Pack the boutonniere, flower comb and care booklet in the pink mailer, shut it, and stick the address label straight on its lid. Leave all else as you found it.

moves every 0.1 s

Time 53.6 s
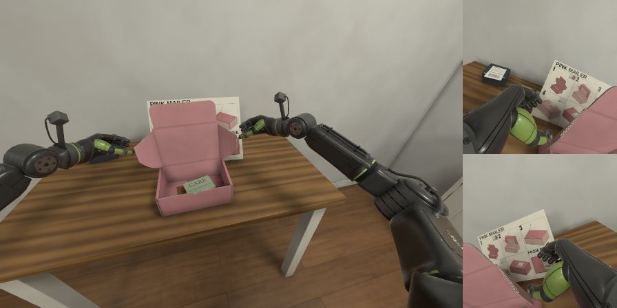C536 R511579397414550507508500600058t515510624i521583625m504583625r487584622l473586609e596576311 L414579370571550550558499419058t515490625i521416625m504417625r488416622l473414609e379571253

R478499500500491500500 L520499513500511500500e511498520
R481498495500491500500 L519498506501510500500
R484497490501491500500 L519497500501509500500
R486498488501491501500 L519498497500509500500
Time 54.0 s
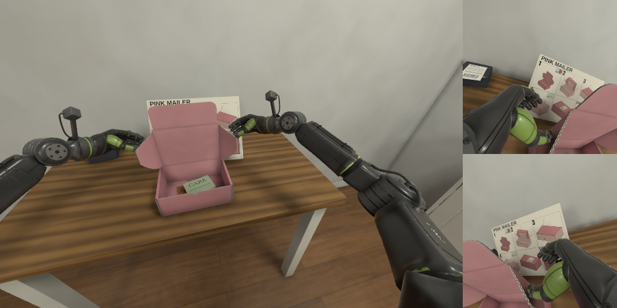C536 R502579395414550495494500600058t515510624i521583625m504583625r487584622l473586609e590577314 L422579373578550539545500411058t515489625i521416625m504417625r488416622l473414609e383571259

R486499489500492502500t500500501 L519499497501509498500t500501500
R485500491499492504500t501500501 L518500499502508496500
R486500494499492508500 L516501501502508492500
R487501495498492511500 L515501502503508489500
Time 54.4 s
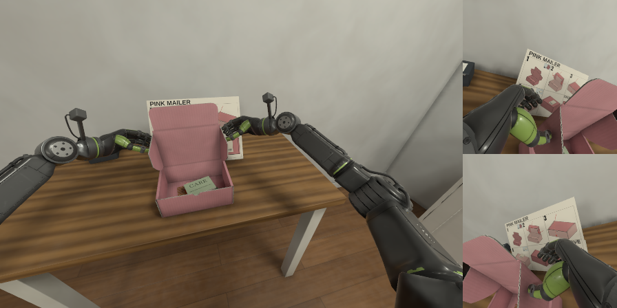C536 R496579391412544483482500598058t514510625i521583625m504583625r487584622l473586609e585580315 L429579373585544530533500406058t514489624i521416625m504417625r488416622l473414609e386575262

R487501496498494510500 L514500503503506491500t502502500
R487500497499496507500t503500500 L513499503502504494500
R489499497 L511499502501502497500
R492498497500499501500 L509499501501501499500
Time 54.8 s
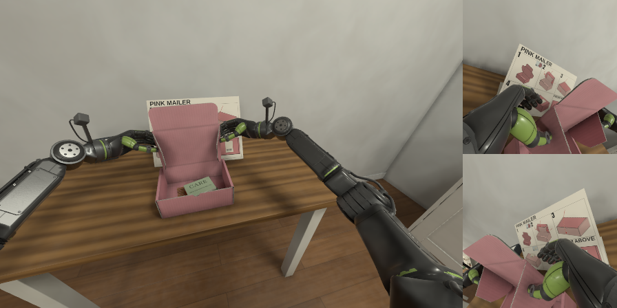C536 R491579390409534476475500597058t514510625i521583625m504583625r487584622l473586609e581584315 L435579375591534524526500403059t514491624i521416625m504417625r488416622l473414609e390580265

R495498498 Lt503500500
Rt503500500 L502499500
hold
hold
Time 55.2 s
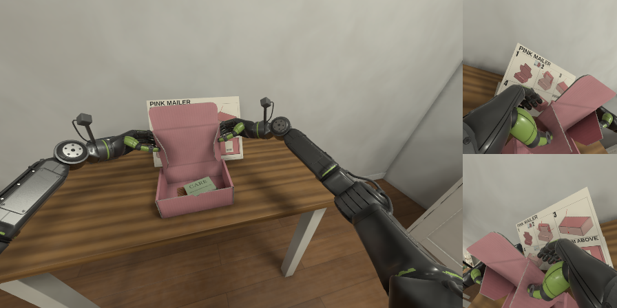C536 R489579390409534475474500597058t515511625i521583625m504583625r487584622l473586609e579584316 L436579375591534524526500403059t515491624i521416625m504417625r488416622l473414609e390580266

R499499498499501503500t501505500i500495500m500495500r500495500l500496500 L503499499501500497500t501495500i500505500m500505500r500505500l500505500
R499500496498501507500t500505500e501507497 L504500498502500493500t500494500
R498502495497500511500i500495500m500495500r500495500l500496500 L506501497502500489500i500505500m500505500r500505500l500505500
R498502494497501514500t500504500i500495500m500495500r500495500l500497500 L508501497503500486500t500495500i500505500m500505500r500505500l500505500
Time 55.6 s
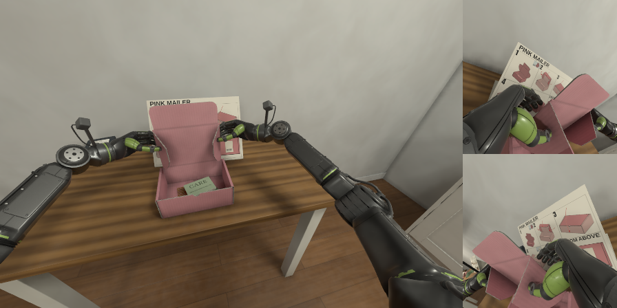C536 R489579389406525475474500597049t515515624i521578626m504578625r488579622l473582610e580587314 L437579375594525524525500403050t515486624i521421625m504421625r488421622l473419609e392584266

R497502494497501513500t500504500i500495500m500495500r500495500l500496500 L508502498504500486500t500502500i500505500m500505500r500505500l500505500
R496501494497501510500t500504500i500495500m500495500r500495500 L508502499503500489500i500505500m500505500r500505500l500505500
R495500495498500506500t500498500i500495500m500495500r500495500l500497500 L507500499501500494500i500505500m500505500r500505500l500505500
R494500496i500495500m500495500r500495500l500496500 L507499500i500505500m500505500r500505500l500505500
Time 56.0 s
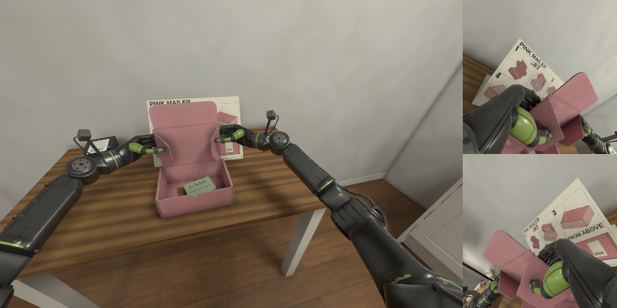C536 R487580387404509475475500597039t515519624i521572626m504572625r488573622l473578609e578594312 L440580375596509525525500403045t514488624i521428625m504428625r488427622l473426609e395591265

R493499497500500501500i500494500m500495500r500495500 L507498500i500505500m500505500r500505500l500505500
R493499497i500494500m500495500r500495500l500496500 L507499500i500505500m500505500r500505500l500505500
R494499498i500499500m500495500r500495500l500496500 L506499501i500505500m500505500r500505500l500505500
R494499498m500495500r500495500l500496500 L505499501i500505500m500505500r500505500l500505500
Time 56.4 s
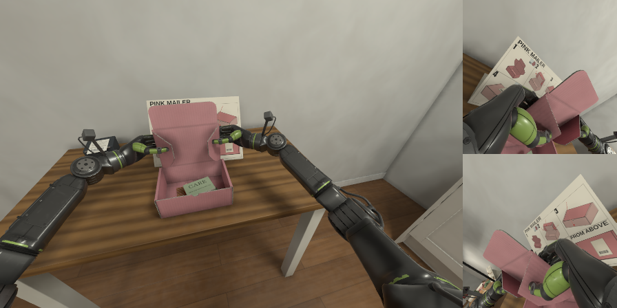C536 R485580386404508475475500597036t514515624i521567626m504566625r488566622l473573609e577594312 L443580375596509525525500403040t514488624i521434625m504434625r488434622l473432609e396592266

R494499499t501502500i500499500m500499500r500494500l500495500 L505498502i500505500m500505500r500505500l500505500
R494499500t501510499i500494499m500499499l500491500 L505498502i500505500m500499500r500505500l500505500
R494499500t501509499r500498499 L505499502i500505500m500498500r500505500l500505500
R495498500t501509499i500495499m500498499r500498499l500494500 L504499502t501490500i500503499m500502499r500505500l500504500
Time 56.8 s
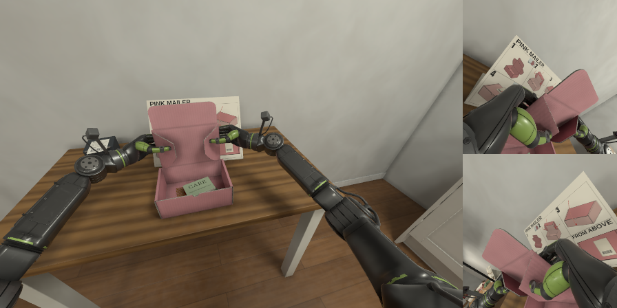C536 R482580386404509475475500597029t515519624i521563625m504564625r487562622l473564610e575594312 L445580377596509525525500403037t514489624i521439626m504435625r488439622l472439609e397591267

R496498500t501508499i500496499m500498500l500496500 L504499502t502476497i499509497m500507498r500503499
R496498500t501507499i500495499m500497500r500499500 L504499502t503464492i499514494m500510497r500504498
R496498500t501508499i500495499m500497500l500498500 L504499502t503468490i499516493m500509497r501506498
R496498500t501509499i500495499m500497500l500498500 L504499502t502478492i499518492m500510497r500503499l500503500
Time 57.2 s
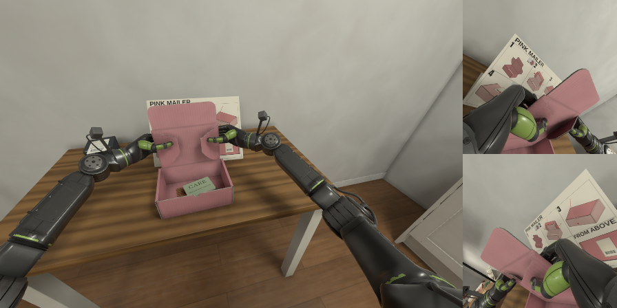C536 R480580387404509475475500597021t515525623i521560624m504561625r487561621l472560610e574594313 L446580378596509525525500403006t516466621i520446623m504444623r488444620l472441609e398591268

R497498500t501509499i500494499m500497500r500499500l500497500 Lt501481493i499520492m500510498l500506500
R498499500t501509498i500493498m500496499 L502499500t501480492i500521491m501510497r500502499l500507500
Rt501509498i500493498m500496499l500497500 Lt502477491i500522491m501510497l500507500
Rt501509498i499493498m500496499r500499500l500497500 Lt502474490m501510496
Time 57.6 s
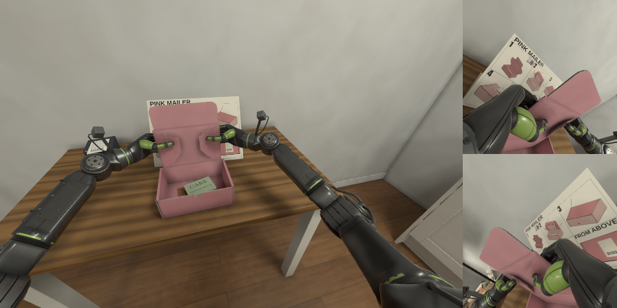C536 R480580387404509475475500597008t515532622i521554623m504556624r487560621l472557610e573594313 L446580379596509525525500403005t515468622i520449624m504448624r488446620l472448610e399591269

Rt501508498i499493498m500497499 Lt502473489i499521491m500510496l501503499
Rt502510497i499492498m500497499r500499500l500498500 L502499499
Rt502512497i500491498m500496500r500498500l500498500 Lt501479493i499515493m501507497
Rt502514496i500491497m500496499l500498500 L502499499t500492498i500505498m501502499l500501500
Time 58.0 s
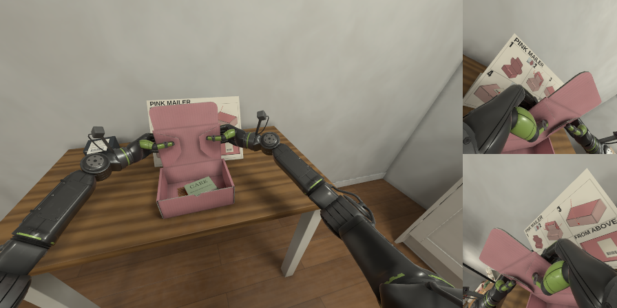C536 R480580387404509475475500597005t515533623i520553624m504554624r487558621l472554610e573594313 L446580379596509525525500403005t515469623i520450625m503449625r488447620l472450609e399591269

R499499498t502516495i500489496m501495498r500498499l500497499 L502498499t500501500i500498500m500498500r500499500l500498501
Rt502518494i499488496m501494498r500498499l501498499 L501498498t500502500i500495500m500496500r500496500l499498500e499497500
Rt502519493i499487495l501498499 L500499497t500504500i500493501m500494500r500494500l500496500e498498499
Rt503521493i498487495m500493498 L496499495501499500500t500508500i500483501m501487500r500490501l500485500e496500496
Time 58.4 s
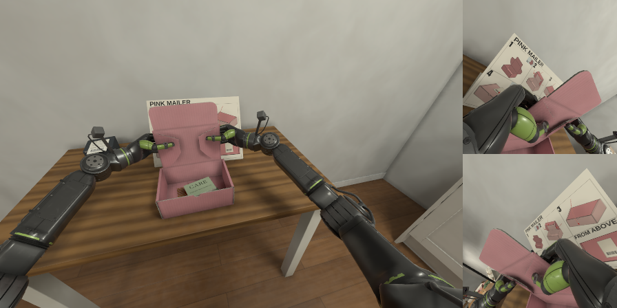C536 R480580387404509475475500597004t515533623i521552625m505552624r487556620l472552609e572594313 L446580378596509525525500403013t515473623i521445625m504445625r488443620l471447610e398591269

Rt503523492i498486494m500493497 L490500493t500508500i500487500m500488500r500490502l500485500
Rt503525491i498485494m500492497 L479499491500499500500t500506501l500490500
Rt503526490i500483493m501491496r500499500 L468499488i500498500r500496501l501494499
R500500498501500500500 L464497486500500501500t500499501m500499501
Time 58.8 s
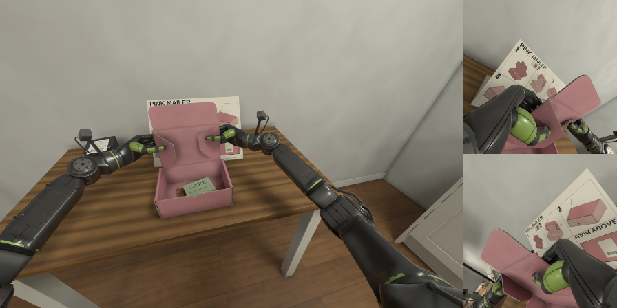C536 R479580387404509475475500597004t514533623i518552625m504552625r487556620l472552609e572594313 L438580375596509526526500404034t515482624i521433625m504433625r488433621l472433610e394591264

R500500496502500500500t504528489i502482492m501490495 L467495485500500504500t500497500
R502499492507499502500t503529488r500499500l499500500 L479489484499500510500t500495500l500499500
R505500488512498503500t503530487i499481491m500490494 L491484482498500515500t500493500
R506502484516497504500t503531486i499480490m500489494r500498500 L499481482498500518500
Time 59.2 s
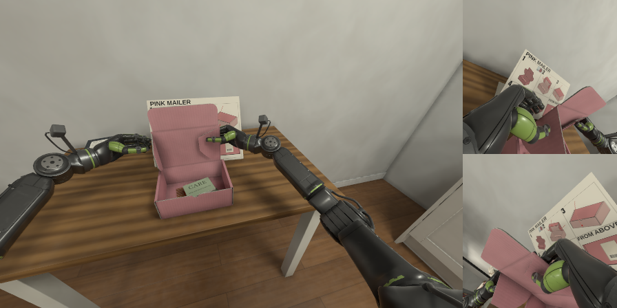C536 R480580384404509474473490596003t515533624i520552626m505552625r487554620l472552609e573598311 L428576368594522526526502404030t515477625i521432626m504433626r488433622l473430609e387585258

R506504483518497504500t503532486l501499500 L502481482498500519500
R506506483519496504500 L503480482498500519500
R507507483519496503500t502532485r501498500 L504481482498500519500e488469494
R506509483519497503500 L504481483498500519500e491471495
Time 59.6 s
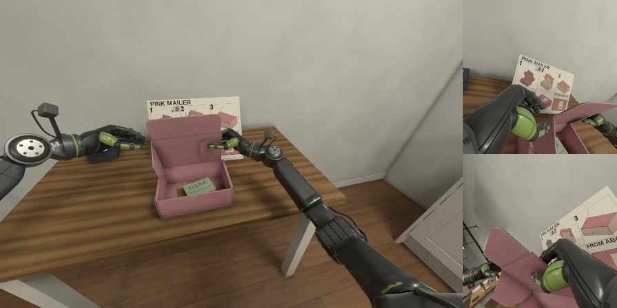C536 R482582377405511472470463588003t517533624i522552626m507552625r488552620l473551609e570607306 L429570361584548525525506403026t515474625i521432626m504433626r488433622l473430609e380572254

R506511484519497503500 L504481483498500520500e494473497
R506513485519496503500 L507481483498500520500
R506514487519497502500m498488493r500498499l500499500 L512483484498501519500
R505515489518498501500 L522487487498501519500
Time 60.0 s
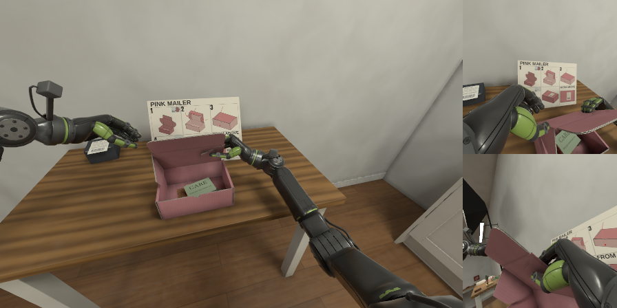C536 R484586371405514471468438572003t517533624i522552626m505552625r488552620l473550609e565613302 L431563354567571523523509403026t515474625i521432626m504433626r488433622l473430609e378562254

R505514491515498501500e495505497 L533490489498500519500
R503510494510498501500e498502499 L540492489498500519500
R502507497505499500500 L544494490498500520500
Rt500532485m503489494r500499500l500499500 L545494490498500520500
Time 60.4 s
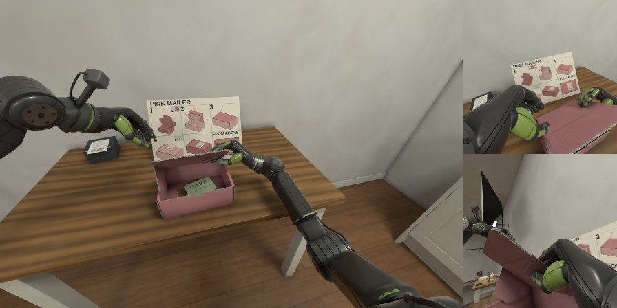C536 R485589368406517471468427560003t517533624i522551625m502551625r488551620l473550609e564614301 L446560349544588520519512403026t515474625i521432626m504433626r488433622l473430609e384552263

R501503500 L545495491498500519500
L547499497498500518500e537471533
L551503504498500518500
L552507509498500517500
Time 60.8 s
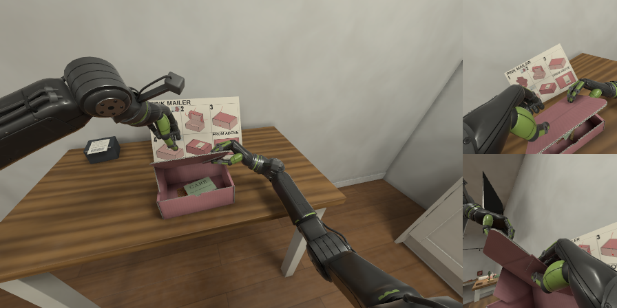C536 R485589368406517471468427560003t516533624i522551625m501551625r488551621l473549609e563614301 L465561349518597516516513402026t515474625i521432626m504433626r488433622l473430609e399540278

L552509511498500516500
Rt499532485m504488493r500498499 L541507509499500512500
L528504506500500508500
L512502502500500504500
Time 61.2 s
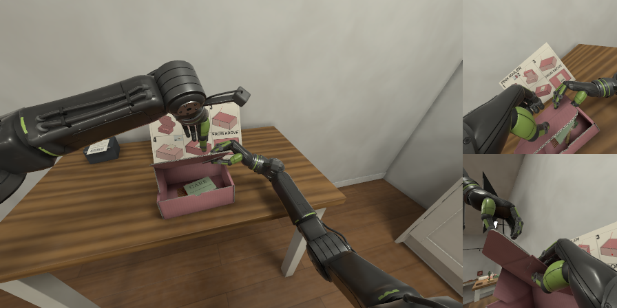C536 R484589367406517471468427560003t516533624i522551625m501551625r487551621l473550609e563614300 L482564353499599514513514402026t515474625i521432626m504433626r488433622l473430609e418535288

hold
hold
L499499499
Rt499532485m504487492l501499499
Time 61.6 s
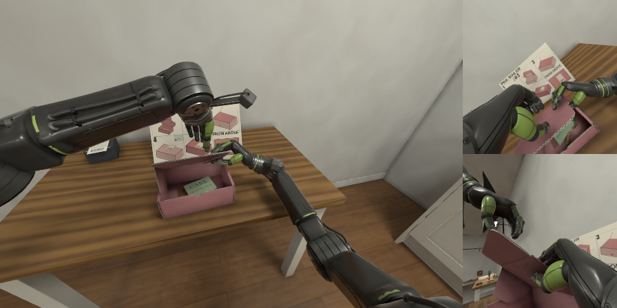C536 R485589368406517471468427560003t516533624i522551625m502551625r487551621l473550609e563614300 L483564353498599514513514402026t515474625i521432626m504433626r488433622l473430609e420535288

L501500498t500495500i500506500m500506500r500505500l500505500
L502503496500499500500
L503507492501498500500t500495500i500506500m500506500r500505500l500505500
L504513488502498500500t500495500i500506500m500506500r500505500l500505500e499502500
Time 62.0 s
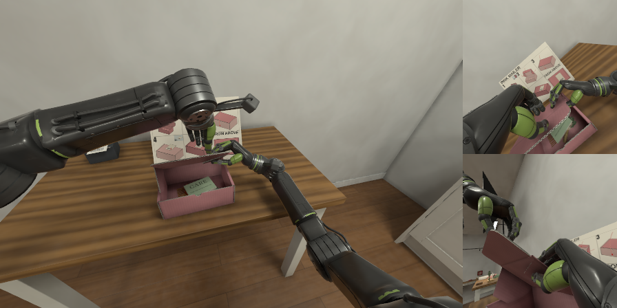C536 R485589368406517471468427560003t516532624i522550625m501551624r487551621l473550609e563614300 L484567351498599515515515402014t515469625i521439626m504440626r488438622l473435609e420536288

L505518485504498500500t500495500i500506500r500505500l500505500
Rt498533485m504486492l499500500 L505521485507499501500t500496500r500504500l500505500
L503522486510500502500t500498499i500503499m500502499
Rt500534485i498484492m503487492l501499500 L502522489514500502500t500501501i500500499m500501500
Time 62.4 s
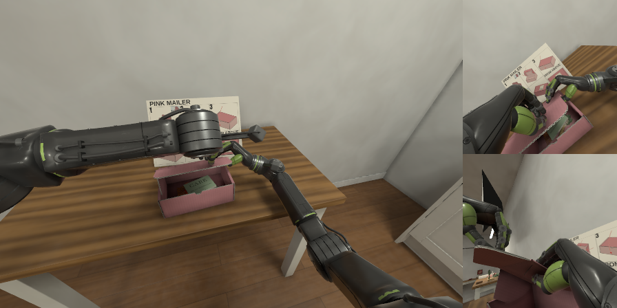C536 R485590368406517471468427560004t513530624i521547624m503550624r487552621l472551609e563614300 L486575346496596527516527405000t516459622i521445625m504444625r488443622l473441609e418538288

Ri498486493m502488493 L501520491516500502500
L501519493517500503500t499506502i500499500
Rt504536485i500490495m500492495r501497499l503495498 L500518496518500503500t499508503e504511504
Rt506537485i500492496m498494497 L499517498519500503500t499509503e504510504
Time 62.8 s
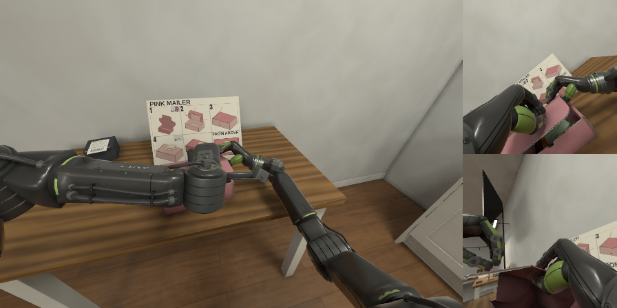C536 R485590368406518471468427560003t509528624i518545623m507548623r488553621l471553610e563614300 L487582344492585552514552416000t516458623i521444625m504444626r488443622l473441609e418543289

L499517499519500503500t498510503
L499517500518500503500
Rt508538484m501491494l504495498 L499515501518500503500t499509502
L498515503518499503500t499509502
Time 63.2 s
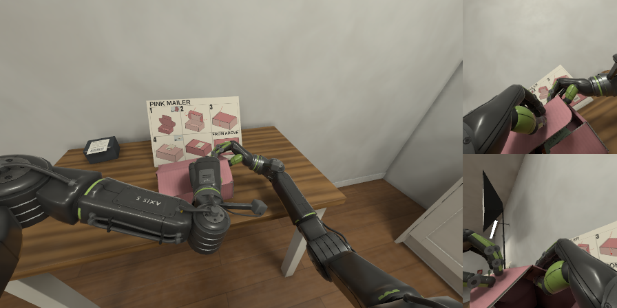C536 R485590368406517471468427560003t509529624i521545623m504549623r488552621l471553610e563614300 L486587345489568573511573433002t514461624i521444625m504444626r488443622l473441609e422548292

Rt510538484 L497514504518499502500
Rm500492496 L497513505518500502500t500508501e508522504
Re500498500 L497511506515500502500t500508501e504526502
Rt510538483 L497510506512500502500e502525500
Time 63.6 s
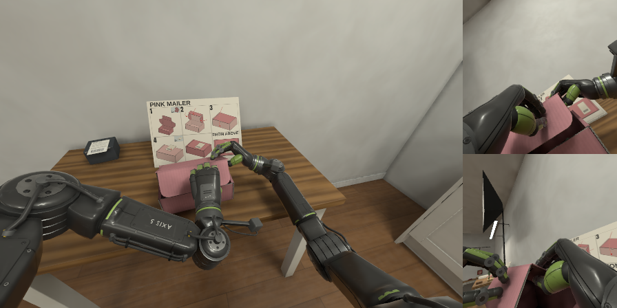C536 R485591368406517471468427560003t510529624i521546624m505549624r488552621l472552610e563614300 L485592348486548586509587452006t514465625i521444625m504444626r488443622l473441609e425558293

Re500502501 L497509506509500502500e501520500
Rt511538484m500491495l502497499 L497507507507499502500t501504501e502515500
L497507506505499501500t501501501m500499500e500516499
L497504505504500501500t501496499e498513498
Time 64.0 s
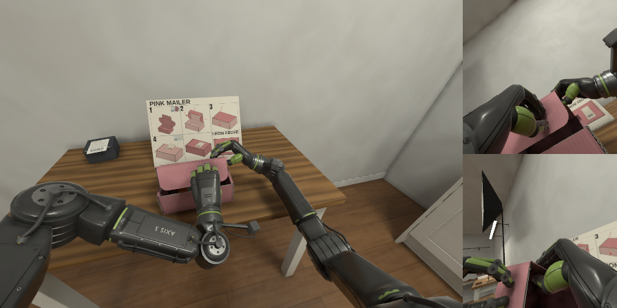C536 R485590368406517471468427560004t511530624i521548624m502550624r488551621l473550609e563614300 L485593351485539591507592461011t515469626i521444625m504444625r488443622l473441609e425564293

L497503504503500500500t500494498e497510498
Rt511537483i499488494m503489493l500499500 Lt500494499
hold
hold
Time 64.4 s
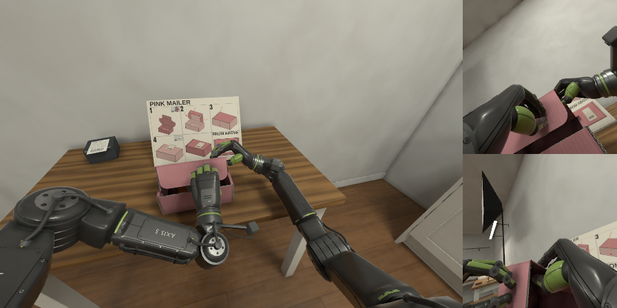C536 R485590368406517471468427560003t512530624i517548624m507549623r488551621l473550609e563614300 L485594351485537592507593463004t515463625i521444625m504444624r488443622l473441609e425566293

Rt511537483i502489495m498491495l499499500 Lm499499501
R499501497501499499500t511536484i502490496m498493498 L498501501500501501500
R499502497t512537483m499492497 L497503502500503501500e492504497
R500505495505499500500i501488495m501491496l500498499 L496507501500503500500m500499502e489511495
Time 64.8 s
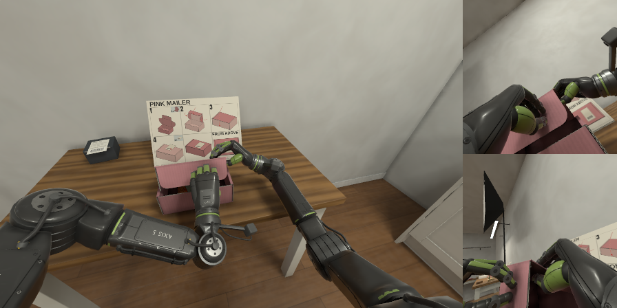C536 R485590368406518471468425558003t512531624i520549625m505550624r488551621l473550609e563614301 L484595351488537592505593463004t515463625i521444625m503444624r488443622l473441609e423567292

R500509492510499500500i500487494 L496511499500503500500e490517494
R501514490514499500500 L498513496500502500500e491522493
R501516490516498500500t510536483i497486493m501490494l498499500 L499514494m500497502e493525492
R501516491515498500500i493484492 L499509493499500500500m500496502e495520493
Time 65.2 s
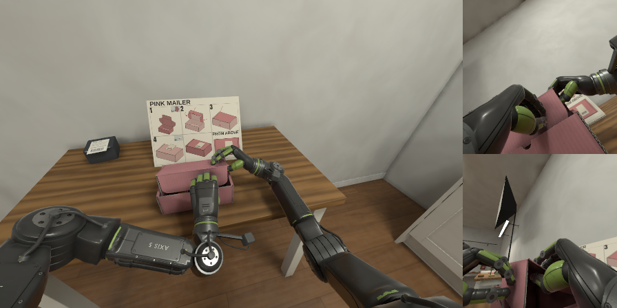C536 R486595365406522473469414540004t516531624i526549625m502550625r488551620l472548609e561615300 L485601349491538592504593462002t515463625i521444625m504446625r488443621l473441609e420576289

R500514493511499500500 L499501491m500495502e495513494
R500512495507499499500m504488493l501500500 L498491490496500500500i501499501m500494502r499500500e491507494
Rt507534484i497483492m504487492 L495480493491500499500e485501493
L492470495487500499500m500499500
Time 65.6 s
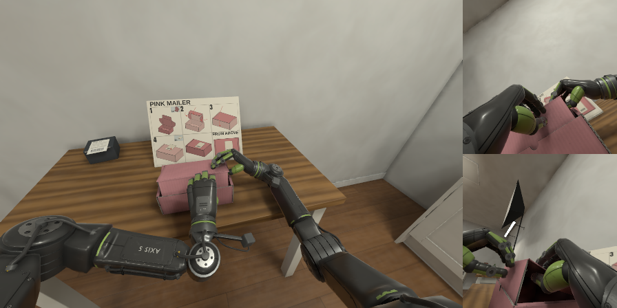C536 R486597364406523475469410532004t516532624i522550625m502551624r488551621l472549609e559615300 L484596345491547588505588454006t515463625i521443626m504441627r487443621l473441609e416579287

R499505499500500498500 L490463496484500499500m500502499
L487465502483500499500m500503499
L483472512482500499500e483472496
Rt505535484m503486492l499500500 L479481522482500499500e481472494
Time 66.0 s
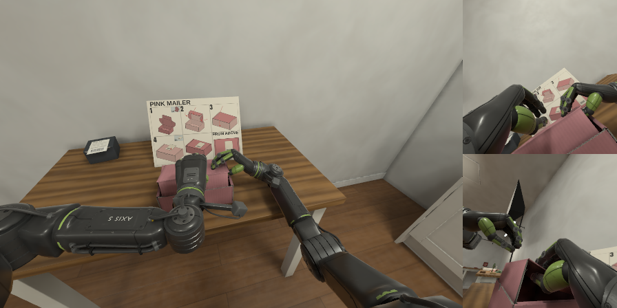C536 R486598364406524475469410531004t516531624i523550625m502551624r488551621l473549609e559615300 L478583348492568573507573432004t515463625i522443626m504444626r487443621l473441609e408569285

L477492530482500498500
L480504527485500498500
L487513517488500499500
L494517507492500499500
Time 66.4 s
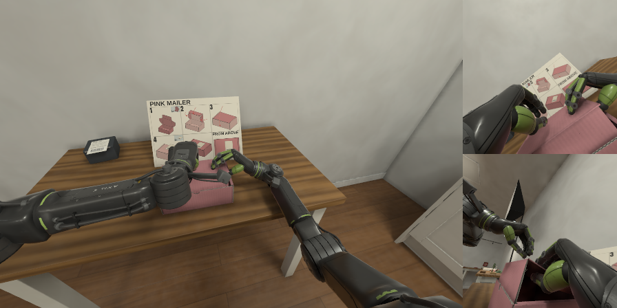C536 R486598363406524475469410531004t516532624i523550625m503551624r488551621l472549609e560615300 L471587357494582557509557418004t515463625i522443626m504444626r487443621l473441609e404564283

Rt504534484i497482491r500499500 L498513502
L499507500
L500503499500500500500
Ri499485493l501499500
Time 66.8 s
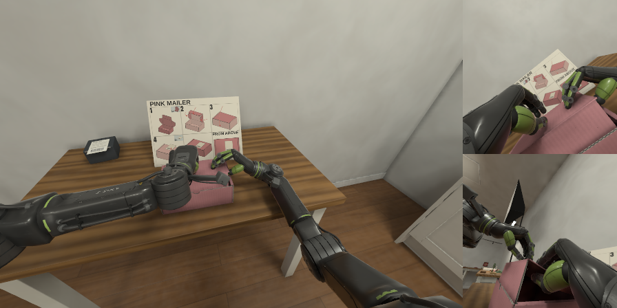C536 R486598363406524475469410531004t515532624i520550625m503551624r488551621l472549609e560615300 L470590358494583556509556418004t515463625i522443626m504444626r487443621l473441609e404566283

hold
hold
R500502498t501519494i497491496m501492496
Rt499500500i497500500m499500500r500500499l499500500
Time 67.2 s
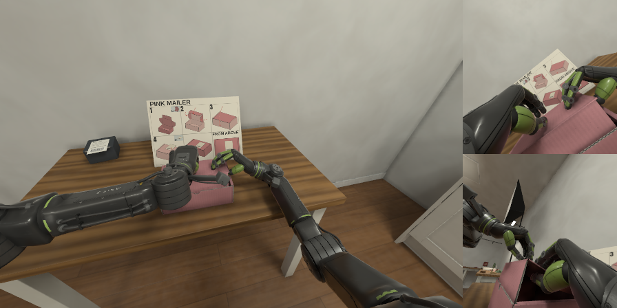C536 R486598363406524475469410531004t516531625i523550625m503551624r488551621l473548609e560615300 L470590357494583555509556417004t515463625i522443626m504444626r487443621l473441609e404566282

Rt499498500i498502500m500503500r500502500l499503500
R501503499t500497499i500506501m500505500r500504500l499504500
R504503500t500493499i500515500m500509499r500512501l499515500
R507501501i500515500m500511500r500512501l500516500
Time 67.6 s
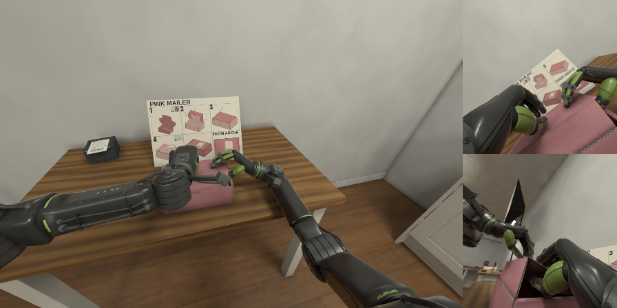C536 R487599363407525474468411532021t515524624i522560626m503559624r488560621l471558609e560615300 L470590357494583556509556418004t515463625i522443626m504444626r487443621l473441609e404566282

R515499502i499512499m501513501r500510500l501510500
R523499504t500501500i499503500r500504500l501506500
R532499506i500499500m501502501 L500500498500501500500
R537498507t500503500m500497500 L500503496499501500500e498498499
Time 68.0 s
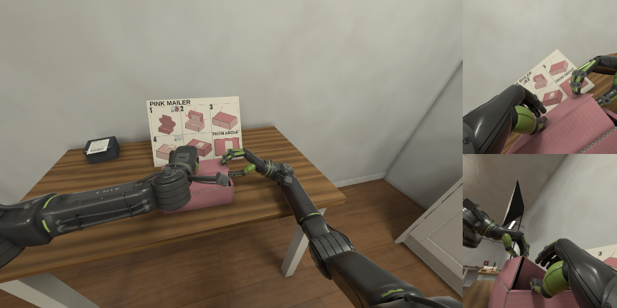C536 R498599366406525475468411532029t515523624i521566626m504568625r488566622l473567609e564613301 L470590357495583555509556417003t515461624i522443626m504444626r487443621l473441609e403566282

R534495506501499497500t500505500 L500510494497501500500
R525493505502499492500i500499500 L501516492495501500500
R515489504503499487500 L501520492493501500500t500503501
R507486502503499484500 L501520493493501499500t500504501
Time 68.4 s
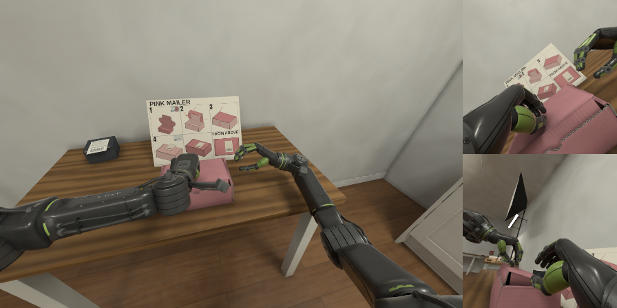C536 R508596369411538474455415529023t515528624i521565626m504565625r488566622l473568609e572608304 L471598354496587548507549413002t515460624i522443626m504444626r487443621l473441609e403567282

R503484502504499483500 L500518495495500499500t500505501
R502485502504498482500 L500515496496500500500
R502484501504498482500e513474513 L500510498497500500500t499505501e501501501
R502485501504499482500 Lt500504500
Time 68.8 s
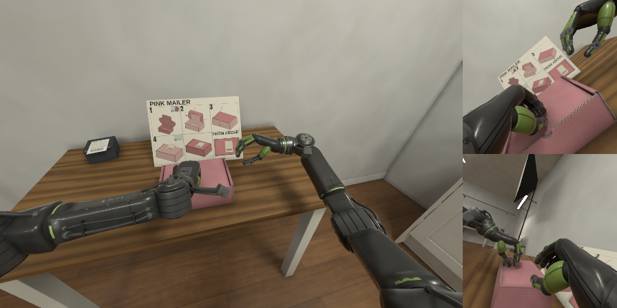C536 R511591370425561475434429523023t515528624i521565626m504565625r488566622l473568609e578599309 L471604353497590544508544410004t515463625i522443626m504444626r487443621l473441609e403570281

R502485502504499482500 L499491498
R501485501504499482500 L499481498t500503500
R499488499504499482500 L499470499t500499500
R498491497505499482500 L499468499e499480502
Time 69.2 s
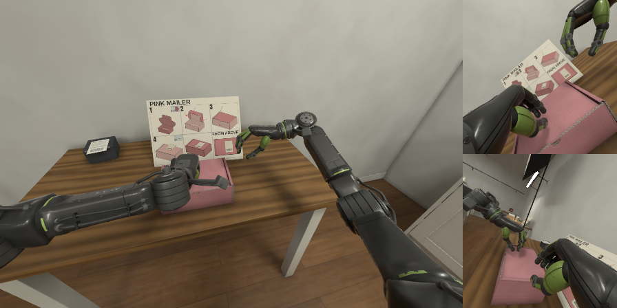C536 R512586371445581478416448518023t515528624i521565626m504565625r488566622l473568609e580588314 L471595353497590544508544410006t515465624i522443626m504444626r487443621l473441609e403566282

R496493494505498482500 L500477499t500497500e501486502
R494496493504499482500 L499490498
R493497492504499482500
R493497492504499482500
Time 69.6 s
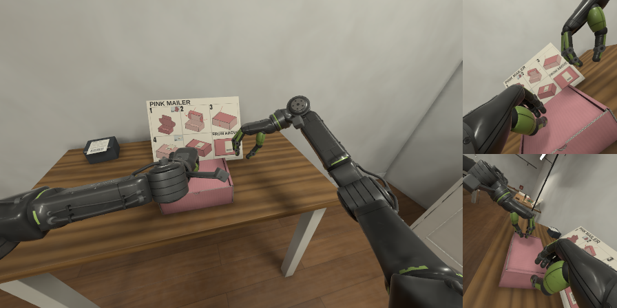C536 R511586369469594483405471513023t515528624i521565626m504565625r488566622l473568609e580581317 L471591353497590544508544410004t515463624i522443626m504444626r487443621l473441609e403563282

R493497492504499482500
R493498492504499483500
R495498493503499487500
R497498495502499491500
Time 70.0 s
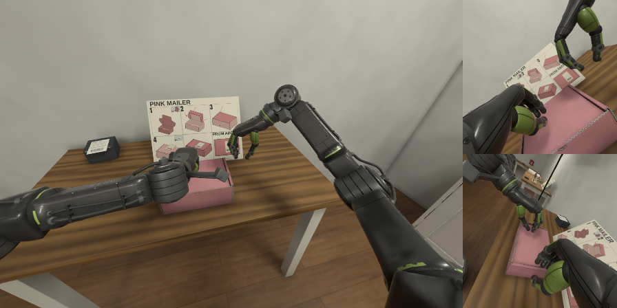C536 R510585367491599488401492511023t515528624i521565626m504565625r488566622l473568609e577575319 L471591353497590544508544410004t515463624i522443626m504444626r487443621l473441609e403563282

hold
hold
R499499499500500500500
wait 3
L499498499
